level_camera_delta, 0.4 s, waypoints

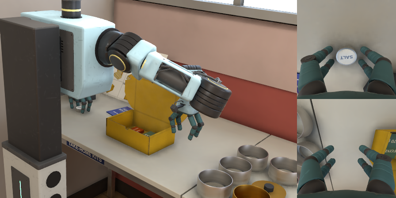R 169 606 1316, 0 100 0, -74 0 67, 58, tips 19 -37 131, 19 37 131, -19 37 131, -19 -37 131. L -297 723 1793, 0 100 0, -75 0 67, 64, tips 19 40 131, 19 -40 131, -19 -40 131, -19 39 131. Base. Camera 1520, 2 35 94, 100 -6 0

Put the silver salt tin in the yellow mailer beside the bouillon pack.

R500500500500500500501t500500500i500500500m500501500r500500500 L500501500500500500494t500495500i500504500m500504500r500495500 B500500500
